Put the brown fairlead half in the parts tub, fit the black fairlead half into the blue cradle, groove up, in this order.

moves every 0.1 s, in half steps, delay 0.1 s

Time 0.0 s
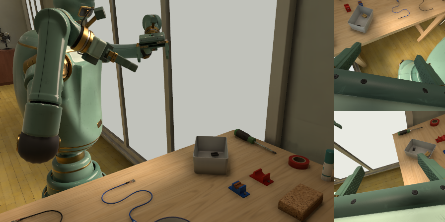C519 R470529445568553551553513416110e421566390 L485537528503565424400508503110e465538630

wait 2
R504498500503500501500
R512498502506502504500
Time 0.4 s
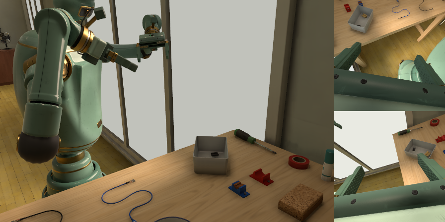C519 R470529445568553551553513416110e421566390 L485537528503565424400508503110e465538630

R519500503508502508500
R528500503511504510500 L498498501
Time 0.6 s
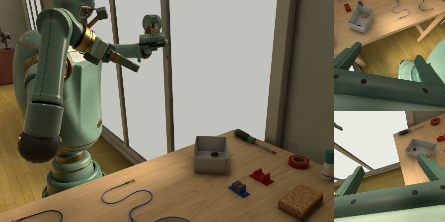C519 R471528445567553552552516416110e422566390 L485538528503565424400508503110e465538630

R537500504515504515500e523500507
R545502504519506518500e531500511
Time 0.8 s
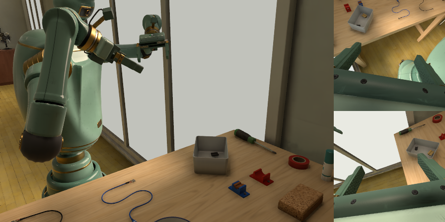C519 R475529445565553554550522417110e423566390 L485537528503565424400508503110e465538630

R553506507520508520500e533498512
R561512510519510522500e533496512
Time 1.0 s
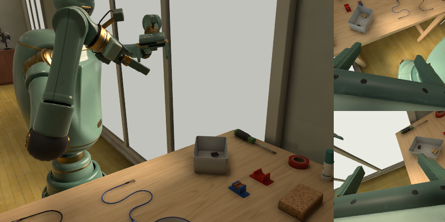C519 R480529446563554556547532417110e426566391 L485537528503565424400508503110e465538630

R569518513518512527500
R578526518517514530500
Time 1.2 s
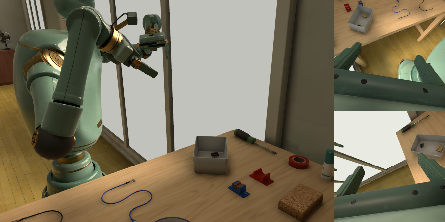C519 R487531447560556558541541418110e430565392 L485537528503565424400508503110e465538630

R583536520514518533500
R587546523511520535500e542486517
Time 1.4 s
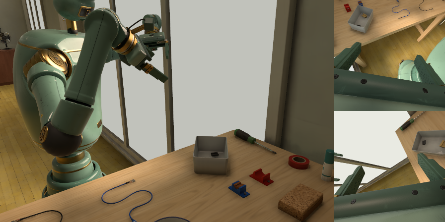C519 R493533448557558558534548419110e434564394 L485537528503565424400508503110e465538630

R587558525509524535500e540484517
R587568525505526537500e541482519
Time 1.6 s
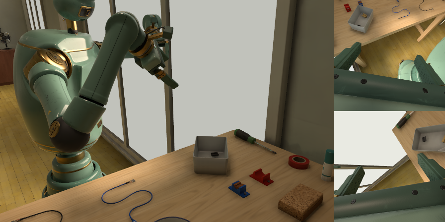C519 R502538451553563557522555419110e439563396 L485537528503565424400508502110e465538630

R585578524498528536500e542480521
R582586519493532534500e542476521
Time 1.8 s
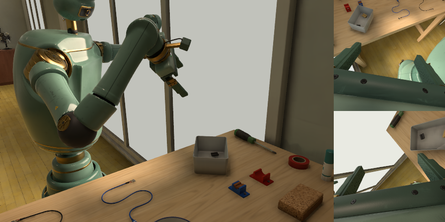C519 R514547454548570553502559419110e443561398 L485537528503565424400508502110e465538630

R576594508488534532500e539474520
R570596496482536528500e537472521
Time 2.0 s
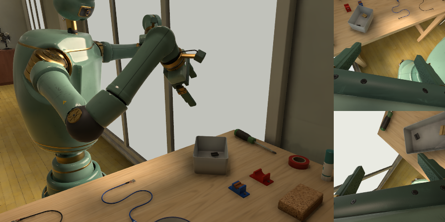C519 R522557455544578545486556418110e448558400 L485537528503565424400508503110e465538630

R564596483475538524500e535468520
R559594470471540519500e532468519
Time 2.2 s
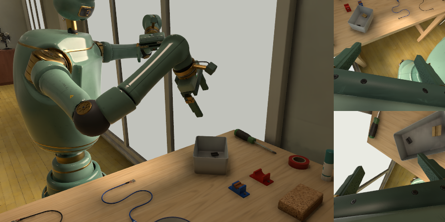C519 R530567454541585534470548417110e452555402 L485537528503565424400508502110e465538630

R552588453469540514500e530468518
R548578440467538510500e527466517
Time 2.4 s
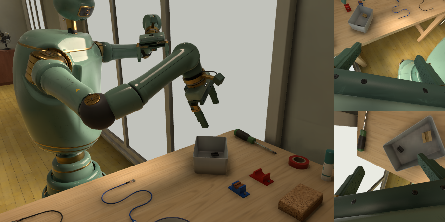C519 R534574452539589523459539418110e455552404 L485537528503565424400508503110e465538630

R542564427466536506500e524466516
R536550417466536502500e519466514
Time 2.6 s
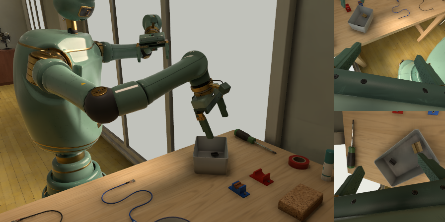C519 R539583446537593508446528420110e458549406 L485537528503565424400508502110e465538630

R532536412464534498500e516468513
R526522410465530494500e514470511
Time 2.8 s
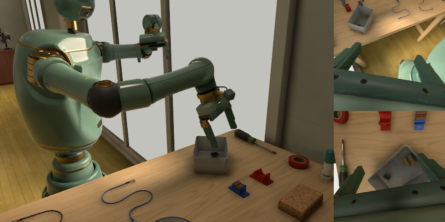C519 R544590435535593488434515427110e460545408 L485537528503565424400508503110e465538630

R523512412466526493500e510472509
R519502418470522491500e509474507
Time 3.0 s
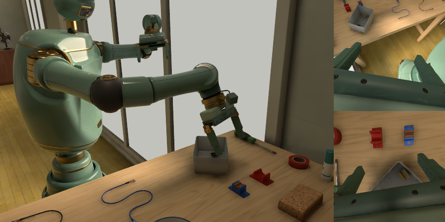C519 R547592426535590473427508432110e462542409 L485537528503565424400508503110e465538630

R514496426474520491500e507478506
R511490436479516492500e507482506
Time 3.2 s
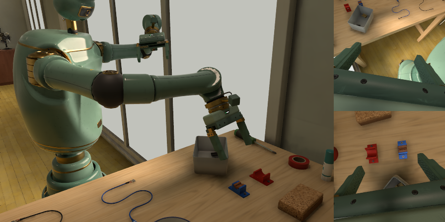C519 R548592419535587464423504436110e463539410 L485537528503565424400508503110e465538630

R509488450484512494500e504486505
R504490463487508495500e503490503
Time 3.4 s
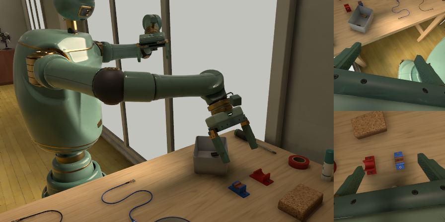C519 R550591411534582454419501442110e464537411 L485537528503565424400508503110e465538630

R502494480492504497500
R500496491
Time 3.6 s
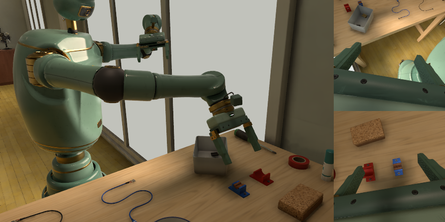C519 R550590408534580450417500444110e464536411 L485537528503565424400508503110e465538630

hold
hold
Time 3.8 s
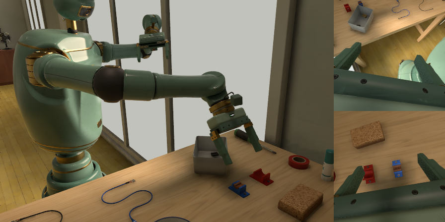C519 R550590407534579449417500444110e464536411 L485537528503565424400508503110e465538630

hold
hold
R498498501
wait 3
R498510501e504512498 L500510500e504512498
R500528500e507532495 L502528499e510532498
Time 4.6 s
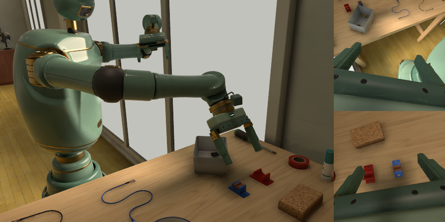C519 R550590407535579449417500444110e464536411 L485537528503565424400508503110e465538630

R500548500499502503500e508550492 L502544499e513548501
R502552499e508556488 L504550500e514552503
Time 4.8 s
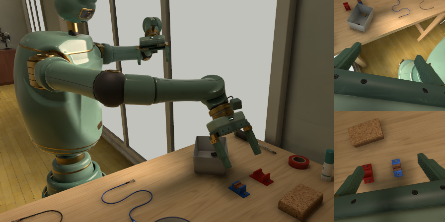C519 R550594407534579449417500444110e464539410 L485542528503565424400508503110e466541630

R500548500500500500500e506556484 L500548500500500500500e516552502
R497534499e503550481 L496538500e517548499
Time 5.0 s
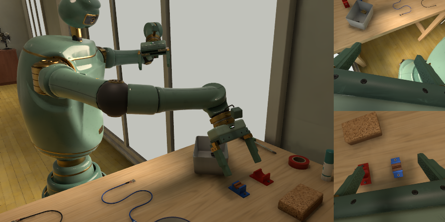C519 R550600407533579449417499445110e465545409 L486547528503565424400508503110e467547630

R497520499e502538484 L494522501e514534498
R498502501499500498500e500518491
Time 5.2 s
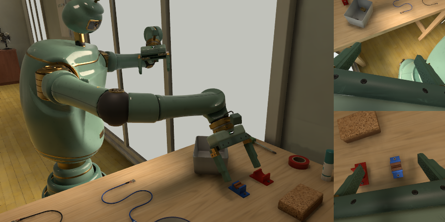C519 R550604407534579449417499444110e466551407 L485551528503565424400508502110e469552630

hold
L496498500
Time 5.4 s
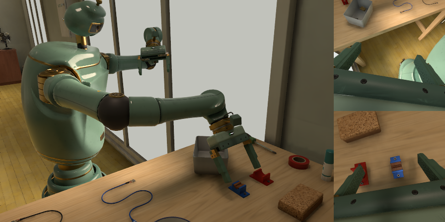C519 R550603407534579449417500444110e466553406 L485551528503565424400508503110e470554630

hold
R500502500
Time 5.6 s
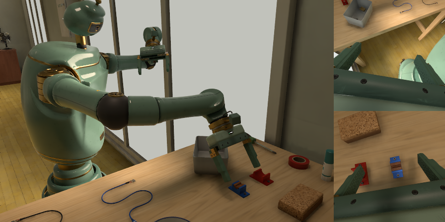C519 R550603407534579449417500444110e466553406 L485551528503565424400508503110e470554630

R497504499503500501460
R493512494509500505460
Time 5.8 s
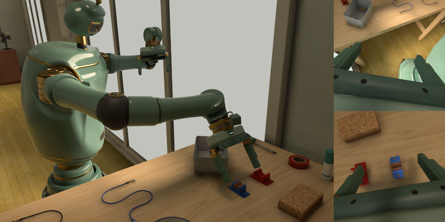C519 R550603407534579449417500444110e466553406 L485551528503565424400508503110e470554630

R490520491512500508460
R490526491512500508470e496498495
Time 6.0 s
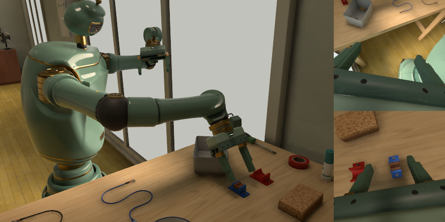C519 R549604407533580451417500444070e465553406 L485551528503565424400508503110e470554630

R491526493509500505500e496496495
R494522496505500502500e497500497
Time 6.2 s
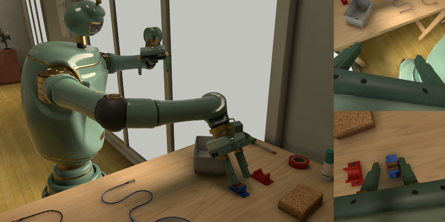C519 R548608406530584455417500444040e465553405 L485551528503565424400508503110e470554630

R496520500e500504500
hold
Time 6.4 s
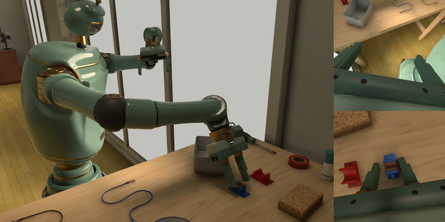C519 R548610405530585456417501445040e464553405 L485551528503565424400508503110e470554630

hold
hold
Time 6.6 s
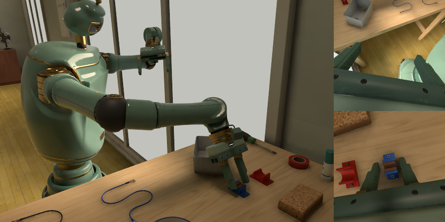C519 R548611406530585456417500444040e464554405 L485551528503565424400508503110e470554630

R499498498500500500479
hold
hold
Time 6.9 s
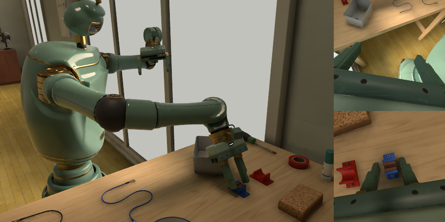C519 R548611405530585456417500444040e464554405 L485551528503565424400508503110e470554630

hold
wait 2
R498476501500502500500
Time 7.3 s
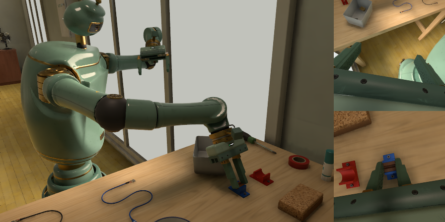C519 R548611405530585456417500444025e464554405 L485551528503565424400508503110e470554630

R497452503498506501500e505462502
R496430515498514501500e514446511 L498498501
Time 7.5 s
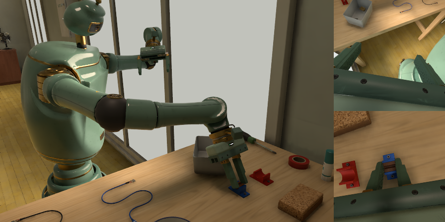C519 R548610405529585456417500445025e464553405 L485551528503565424400508503110e470554630

R490424533501522502500e519438522
R479446562501522502500e521450528
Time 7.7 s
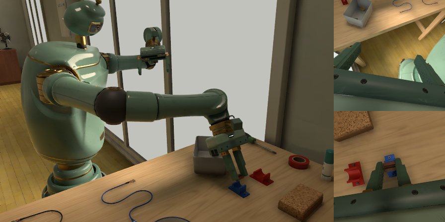C519 R547603406528585454414500448025e465547406 L485551528503565424400508503110e470554630

R470474587498520501500e528462538
R467496599498520501500e530472544
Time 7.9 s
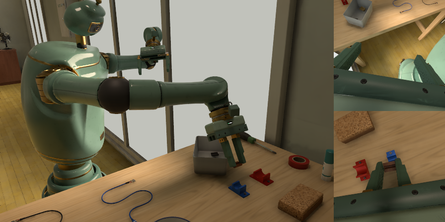C519 R546596412524585453410500456025e467542408 L485551528503565424400508503110e470553630

R468498601501520502500
R467500599501518502500
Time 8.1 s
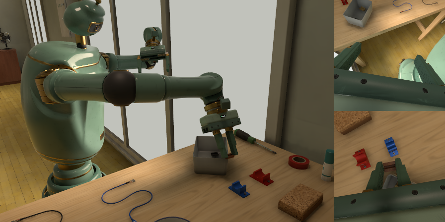C519 R543596422521585451407500462025e470539413 L485551528503565424400508503110e470554630

R470500596501516502500
R474500577500512500500
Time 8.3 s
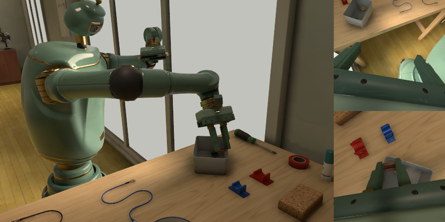C519 R540596430518585450406500467025e473537417 L485551528503565424400508503110e470554630

R482500554500510500500
R490500528
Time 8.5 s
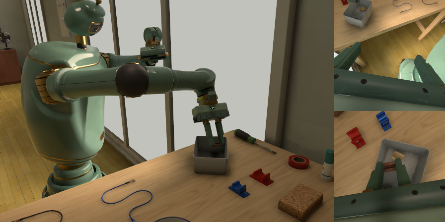C519 R537596441515585449404500473025e476537422 L485551528503565424400508503110e470554630

hold
R498500501
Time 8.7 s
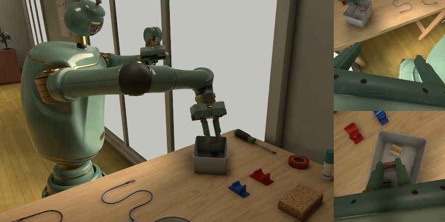C519 R536596445514585448403500475025e477536424 L485551528503565424400508503110e470554630

hold
R497502499
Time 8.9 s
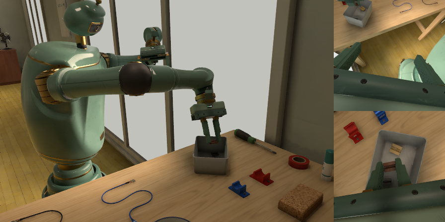C519 R536596445513585449403500475025e477537425 L485551528503565424400508503110e470554630

R498514501505504502500
R498530501510508502500
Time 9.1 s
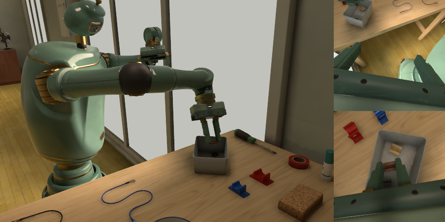C519 R536597445513585449403500475025e477537424 L485551528503565424400508503110e470554630

R496548502514510503500
R496556502519512503500
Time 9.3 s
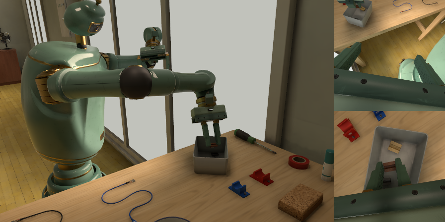C519 R536600445511587451402500478025e477539424 L485551528503565424400508503110e470554630

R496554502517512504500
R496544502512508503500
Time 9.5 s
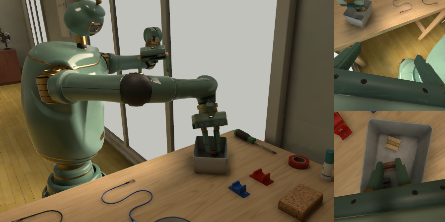C519 R535607445507590458401500483025e477543423 L485551528503565424400508503110e470554630

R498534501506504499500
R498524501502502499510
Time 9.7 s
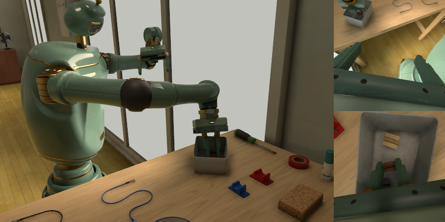C519 R535611445505592460401499485025e477547423 L485551528503565424400508503110e470554630

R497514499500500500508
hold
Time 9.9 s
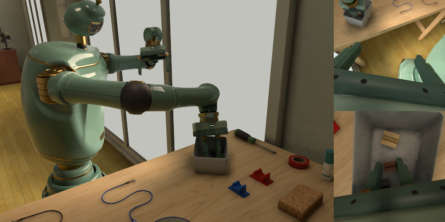C519 R535614446505592461401500486034e477549423 L485551528503565424400508503110e470554630

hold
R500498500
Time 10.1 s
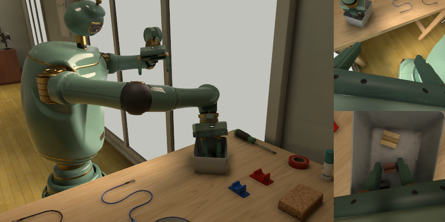C519 R535614445505592461401500486033e477549423 L485551528503565424400508503110e470554630

hold
hold
hold
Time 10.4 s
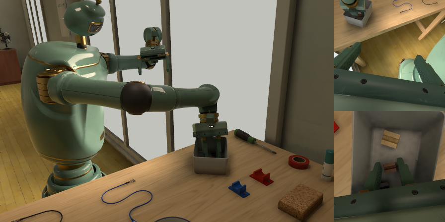C519 R535614445505592461401500486033e477549423 L485551528503565424400508503110e470554630

R499480503502500499500
R501464506
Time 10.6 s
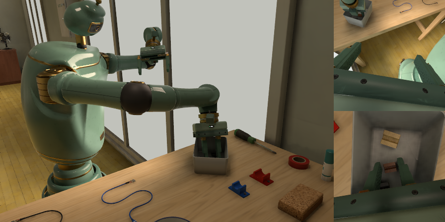C519 R535614445505592461401500486033e477549423 L485551528503565424400508503110e470554630

R510468528510500502500
R515486550519500503500
